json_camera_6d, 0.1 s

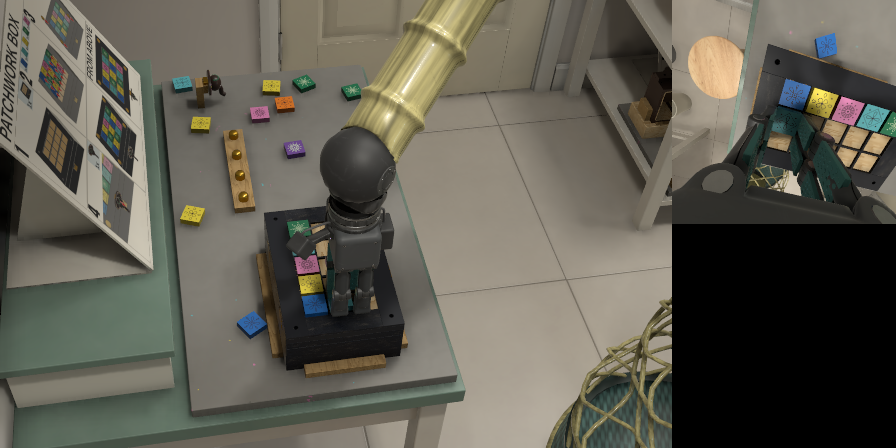R 16 89 1274, -4 68 73, -17 -73 66, 30. Camera 1916, 3 -68 -74
{"arm": {"position": [0.016, 0.089, 1.274], "rotation": [-0.984, 0.102, -0.145, -0.173, -0.729, 0.662], "gripper": 0.030}}

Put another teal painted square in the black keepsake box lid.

{"arm": {"position": [0.016, 0.088, 1.274], "rotation": [-0.984, 0.102, -0.146, -0.173, -0.729, 0.662], "gripper": 0.027}}
